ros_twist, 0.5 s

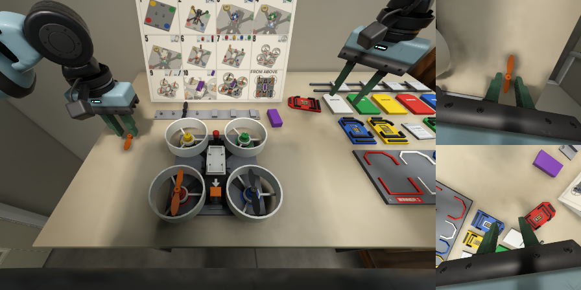R 553 -302 99, 0 1 -100, 70 71 1, 40. L 502 233 27, 0 0 -100, 0 100 0, 26. Base. Head 0 52. Camera 229 0 317, 62 0 -79, 0 -100 0

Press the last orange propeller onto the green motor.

right_twist: {linear: {x: 0.000, y: 0.000, z: 0.000}, angular: {x: 0.00, y: 0.00, z: 0.00}}
right_gripper: {position: 0.040}
left_twist: {linear: {x: -0.003, y: 0.000, z: -0.023}, angular: {x: -0.01, y: -0.01, z: 0.14}}
left_gripper: {position: 0.021}
cmd_vel: {linear: {x: 0.000, y: 0.000}, angular: {z: 0.000}}
head: {pan: 0.00, tilt: 0.00}
